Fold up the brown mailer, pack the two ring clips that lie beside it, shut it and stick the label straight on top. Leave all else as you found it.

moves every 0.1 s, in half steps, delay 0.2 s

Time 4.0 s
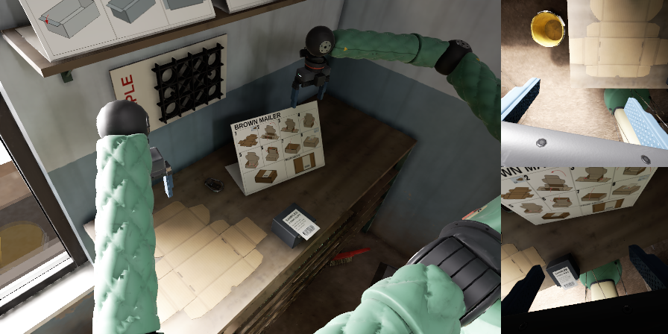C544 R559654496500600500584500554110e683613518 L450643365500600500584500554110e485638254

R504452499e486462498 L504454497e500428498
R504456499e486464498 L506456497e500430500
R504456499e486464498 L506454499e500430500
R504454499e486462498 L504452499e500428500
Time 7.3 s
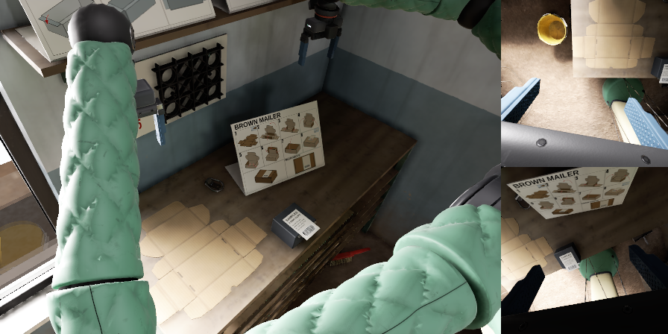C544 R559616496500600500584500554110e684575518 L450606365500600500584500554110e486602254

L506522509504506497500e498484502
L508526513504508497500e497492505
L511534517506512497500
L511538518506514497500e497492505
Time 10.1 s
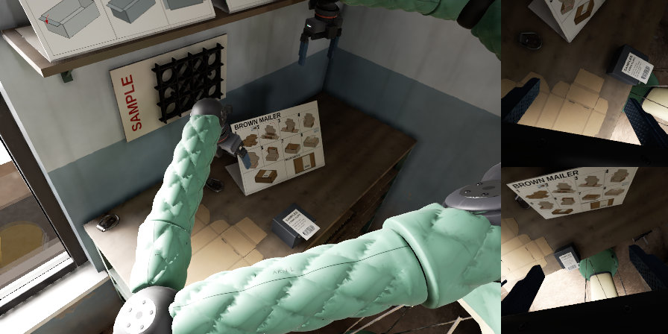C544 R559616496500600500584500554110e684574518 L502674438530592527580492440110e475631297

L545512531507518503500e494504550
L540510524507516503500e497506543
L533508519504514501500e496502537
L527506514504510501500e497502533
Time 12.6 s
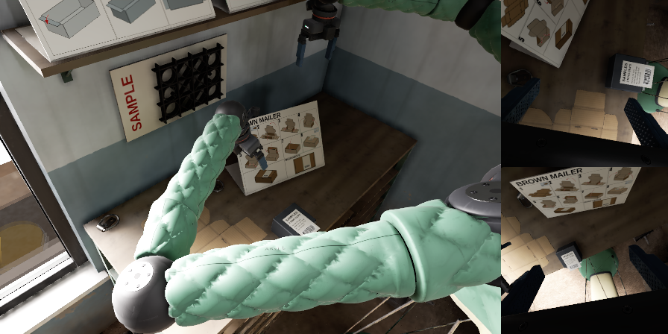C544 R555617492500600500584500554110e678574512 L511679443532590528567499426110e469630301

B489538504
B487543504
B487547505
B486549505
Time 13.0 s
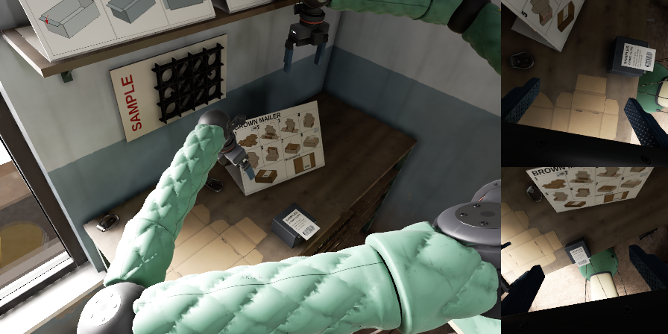C544 R543617479500600500583500555110e665574500 L500679430532590528568499426110e459630287

B485551505
B485553505
B485554506
B485553506
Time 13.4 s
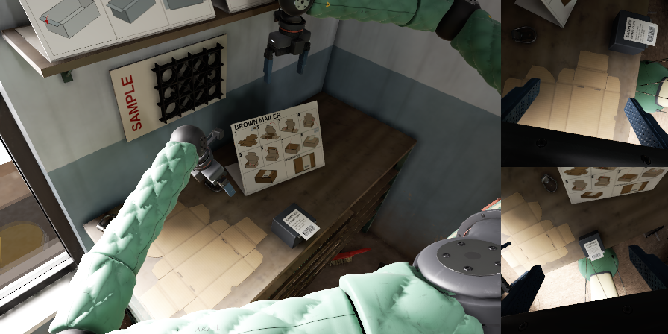C544 R527617461500600500583500556110e648574484 L485679411532590529569499427110e445630268

B485554506
B485553505
B486550505
B487547505
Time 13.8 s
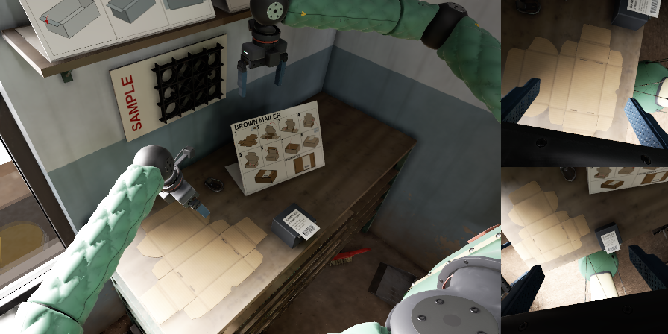C544 R510617441500600500582500558110e631575466 L468679391531590529570499428110e431630247

B487545505
B488540504
B490536504
B491532503
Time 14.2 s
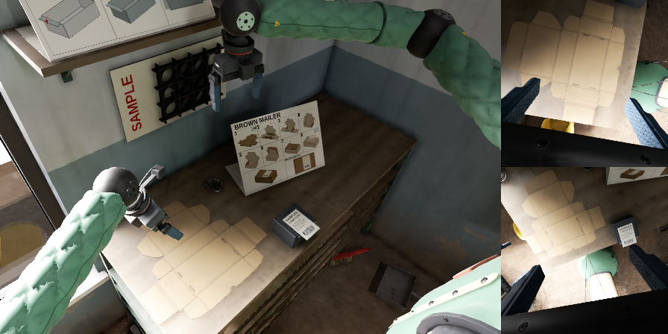C544 R495617424500600500581500559110e617575452 L454679374531590530571499429110e420630230

B492527502
B494520502
B496515502
B498509501
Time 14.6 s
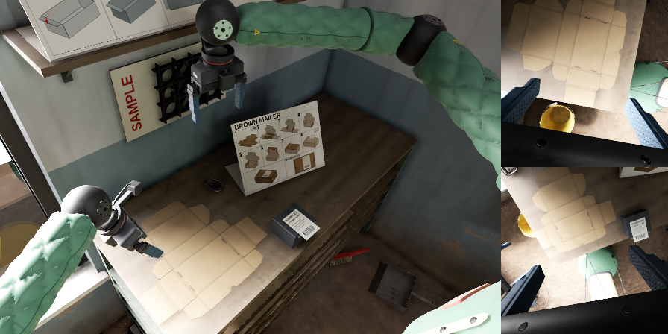C544 R486616413500600500580500559110e609575442 L445679362531590530571499430110e413630220

hold
hold
hold
hold
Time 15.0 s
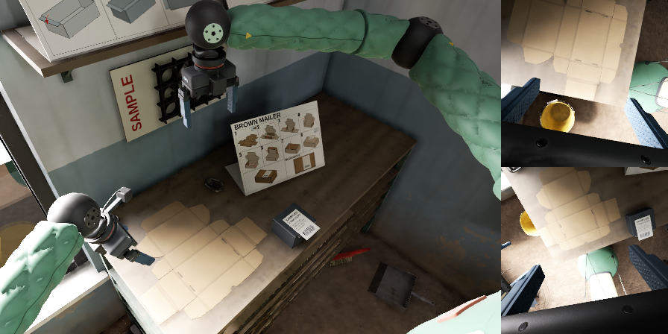C544 R484617411500600500580500560110e607575441 L443679359531590530571499430110e411630218

hold
R501496496
R503498495
R503500495498502502500
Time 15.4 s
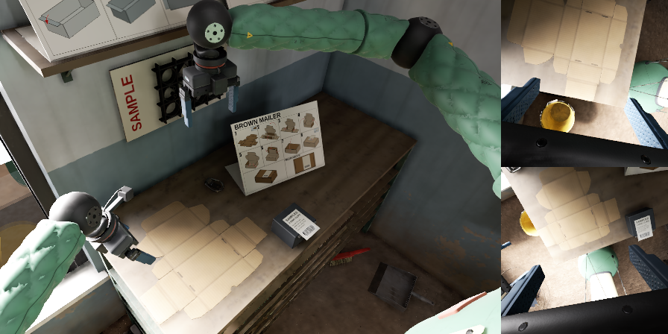C544 R484616410500600500580500560110e606574440 L443679359531590530571499430110e411630217

R500504490494502503500
R497508482488502504500e486514498
R494512473485504506500e486514498
R488514465483506509500e490516500 L504496499
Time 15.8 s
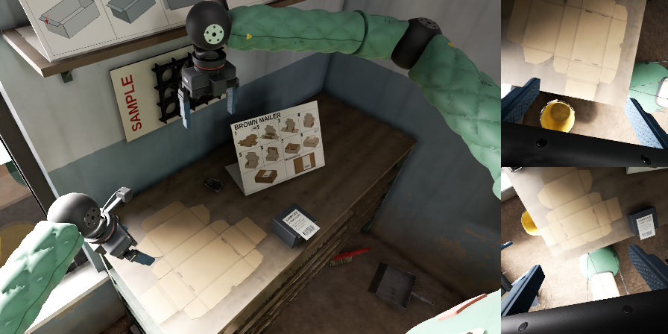C544 R483617409499600497581502559110e606576441 L443679359531590530571499430110e411630217

R485516456479508509500e486528500
R484516450475510510500e486530500
R483516444469512511500e492530501
R480514440465514512500e492534501
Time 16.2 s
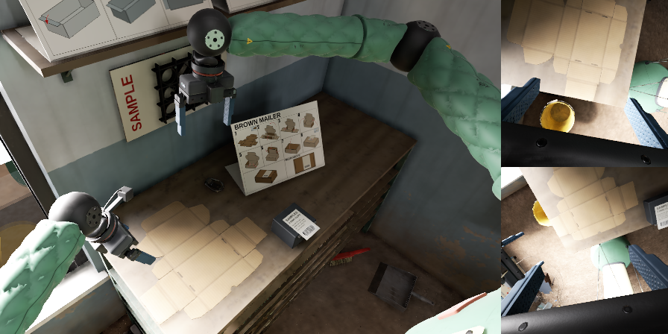C544 R480621401493599484583515554110e606579441 L443678359531590530571499430110e411630217

R477510435461518512500e492538501
R477508431459520511500e492540501
R475502429455522509500e488542500
R472496427451526508500e490542500
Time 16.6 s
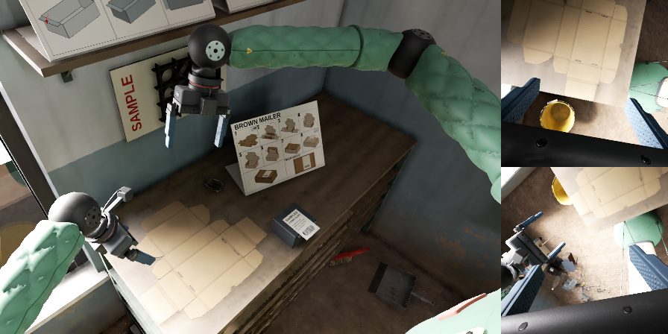C544 R474624388482591462586533538110e607584442 L443679359531590530571499430110e411630217

R470490426446530507500e490550500
R469484432444532505500e494552501
R466476439440536504500e494552499
R466476449437538500500e496556499
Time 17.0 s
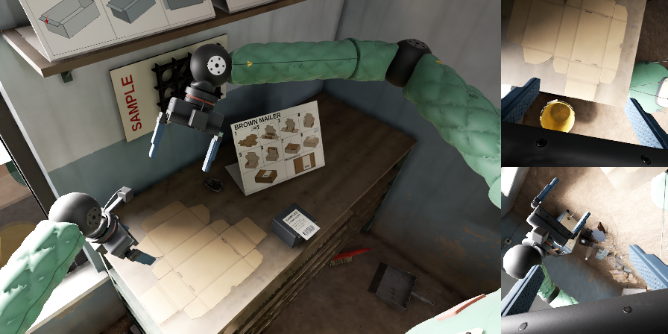C544 R468624374469572438589545508110e607591442 L443678359531590530571499430110e411629217

R461470460435540496500e498558498
R459470472430544491500e495560497
R459472486429546487500e499564496
R460476500431546485500e501564496
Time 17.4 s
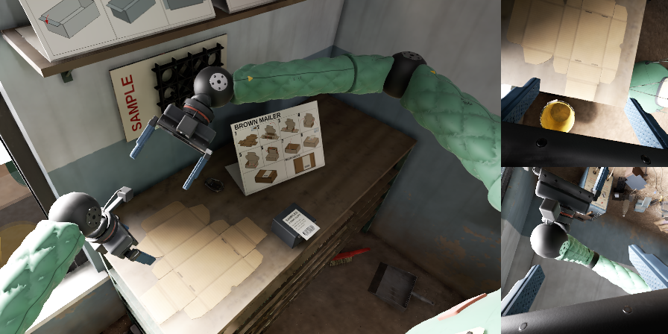C544 R459619364450541424586537464110e608600442 L443679359531590530571499430110e411630217

R460484515428548483500e501566494
R462496528428548479500e503566493
R464510540427550473500e501564492
R467526550426550469500e505568491
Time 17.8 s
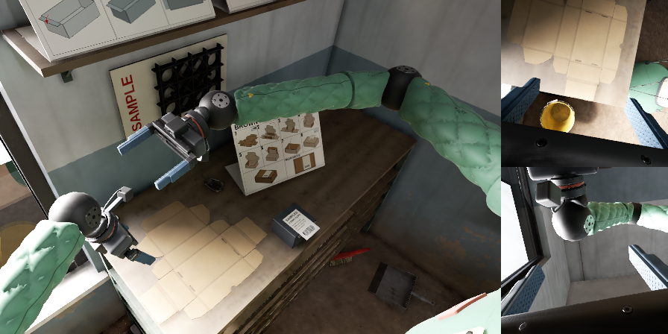C544 R450616365428511431569499428110e611610442 L443678359531590530571499430110e411630217

R475542557428550469500
R482560564430552467500
R490578564429552463500e504562487
R502594561431552460500e506560487
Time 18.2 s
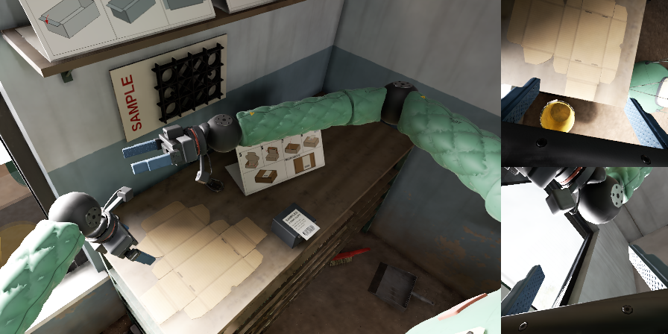C544 R443624377407500462530441425110e613621441 L443679359531590530571499430110e411630217

R513610555437550457500e506556487
R526620549438550455500
R539630540442548455500
R551632528446546454500
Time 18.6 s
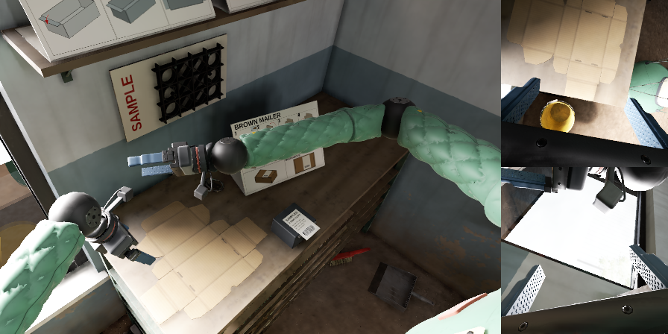C544 R443643388402516490491412454110e616632438 L443678359531590530571499430110e411630217

R562634519450546453500e506544487
R574634506454546451500e504546485
R582626495458542450500e504540485
R589620486462538451500
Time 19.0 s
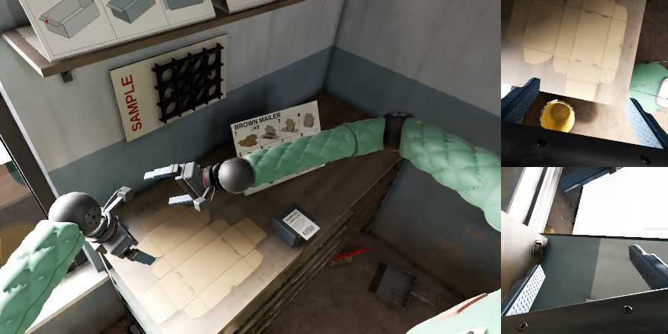C544 R454671393412547509453412498110e619641436 L443679359531590530571499430110e411630217

R592608477466536453500
R595598473470532452500
R598588468472530454500e502530488
R598576466477528455500e504532487
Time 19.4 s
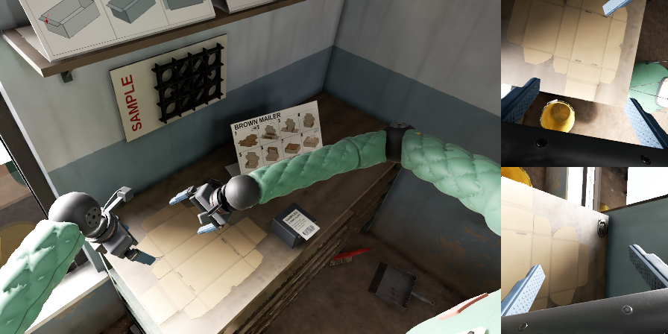C544 R472695390436576514431436535110e622647434 L443679359531590530571499430110e411630217

R596564465479524459500e502528488
R588550466484520460500e500522490
R584544466486516464500e500522490
R574532470489514467500e498518490
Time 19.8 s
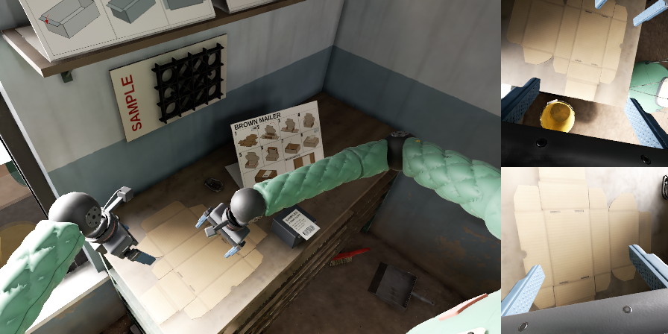C544 R491711383465593509425467557110e625653431 L443678359531590530571499430110e411630217

R568526471489512471500e498518490
R561518474492510475500e499514492
R551514480495508479500e497514492
R542510485495508483500
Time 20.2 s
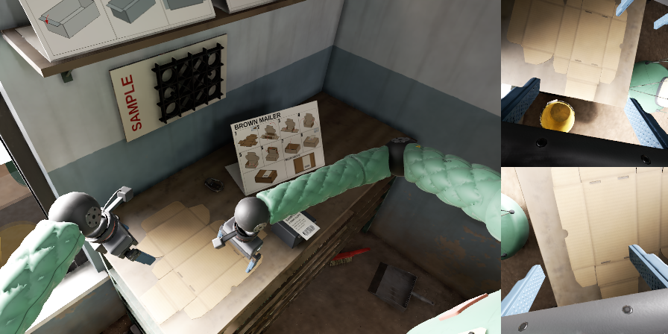C544 R507719376489599503427490567110e627657430 L443679359531590530571499430110e411630217

R530508487496504486500
R521504493498502490500
R514500496
hold
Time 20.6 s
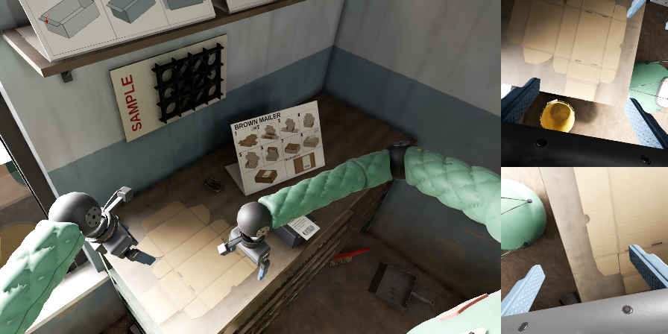C544 R513721373499600500428499570110e627658429 L443679359531590530571499430110e411630217

hold
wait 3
R504496497
R504494497
hold
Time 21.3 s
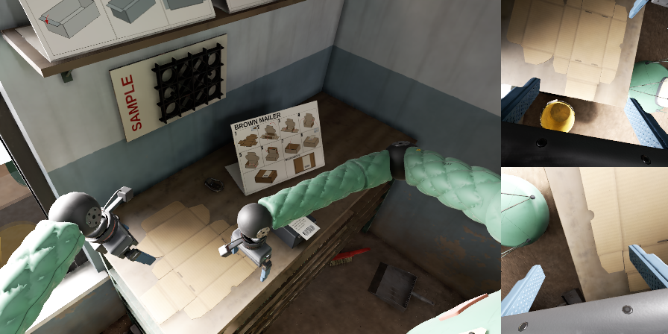C544 R514721373500600500429500570110e627658429 L443679359531590530571499430110e411630217

hold
hold
R502506500500500500460 L515524520500500500462
R502514500500502500460 L529550542
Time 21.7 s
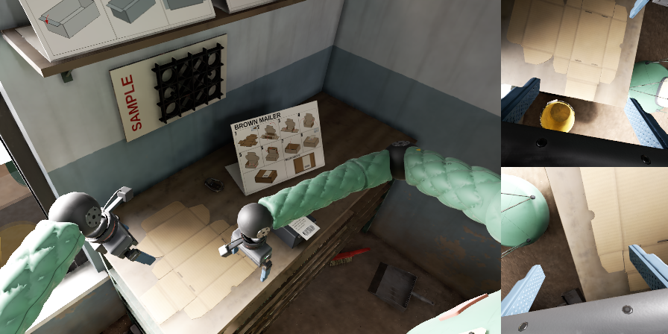C544 R514720373500600500429500570110e627658429 L443679359531590530571499430110e411630217

R504522499500502500460 L539570557
R504522501498500500460 L540570558500500502500
R504524499498500500460 L542574560
R502524498500500500460 L542574560
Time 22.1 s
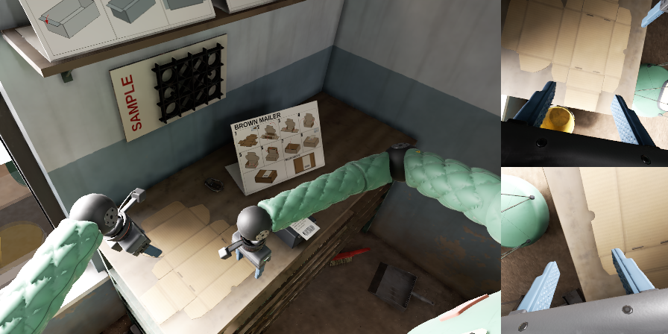C544 R514725373500600500429500571048e627660428 L449691370531590530571498430072e413639228

R502524498500500500471 L542572558
R502522498 L540572558e522548575
R504522499 L540572558e524546575
R504520499 L542576560e529548578
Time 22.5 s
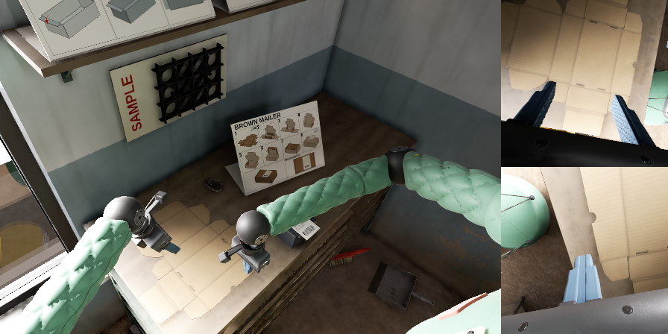C544 R514731373501600499429501571000e628662427 L458709384531591529571499430072e417649242

R502518500 L542574558500500502500
R502516500 L540572558
R502516498 L537572557502500502500
R504512497 L532568548
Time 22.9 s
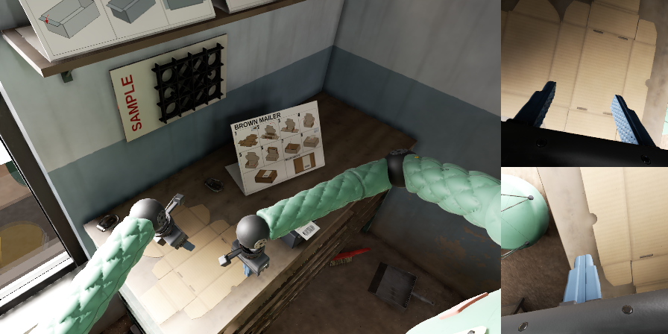C544 R514735373501600499429501571000e628664426 L466724395530591529571499430072e423658256

R502512498 L525562532
R502510500 L517550518
R502504498 L507526507
hold
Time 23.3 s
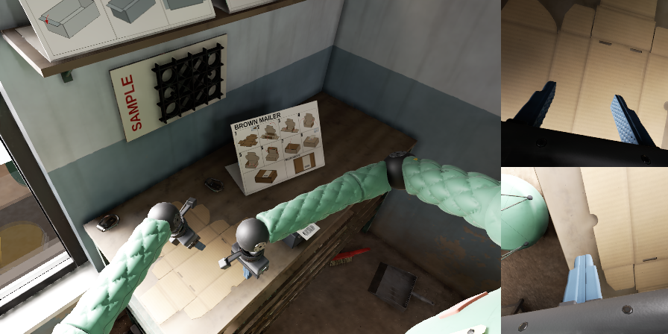C544 R514738373501600499429501571000e628665425 L470737402530591530571499430072e428666263

hold
R502498500
L502498500
hold
L502498498
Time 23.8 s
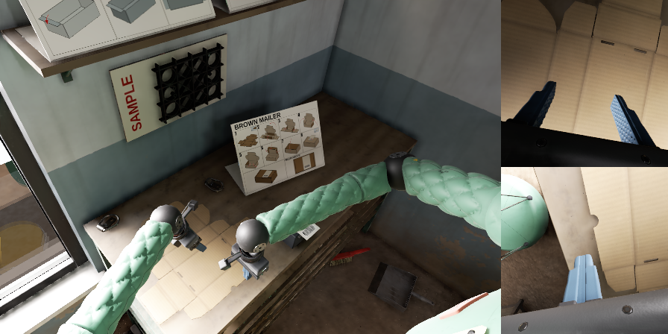C544 R514738373500600499429501571000e628665425 L470738403530591530571500430072e429666264

L502498498
hold
hold
R491512495502500502500 L502526500
R483528493 L502556502
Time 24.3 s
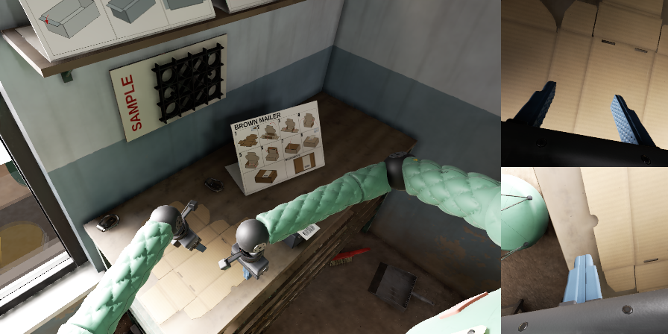C544 R514738373500600499429501571000e628665425 L470739403530591530571500430072e429666264

R487536492 L502564502e520524523
R496532499 L500546502
R502528500 L500530500500500502500
R504526497 L504520497
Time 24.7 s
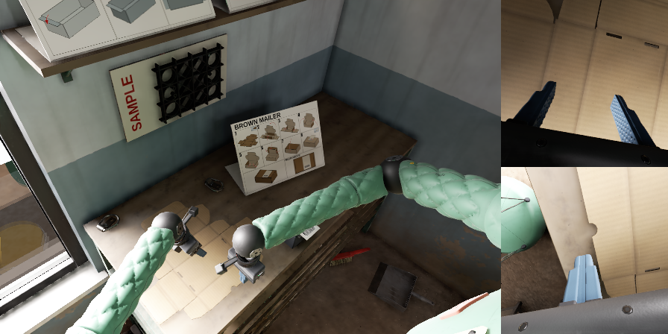C544 R511744372500600500429500571000e625669423 L470749403530590530571500430072e432670265

R504524497 L504514497
R504520499 L504516497
R502514500 L502514500
R502510500 L502520500
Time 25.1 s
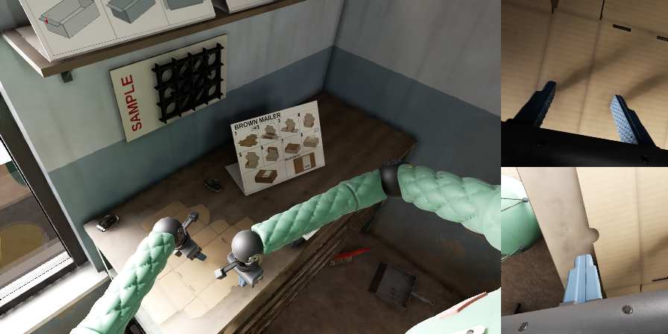C544 R512750372500600500429500571000e625671421 L470754403530591530571500430072e433671265

R500506502
L502522500
hold
hold
